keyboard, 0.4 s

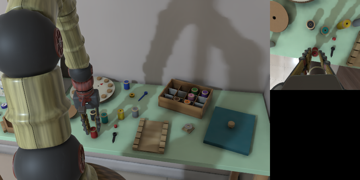R -216 788 793, 0 100 -1, 100 0 2, 28. Base. Camera 843, -3 61 79, 100 5 0

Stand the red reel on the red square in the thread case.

> r33 w1 x28
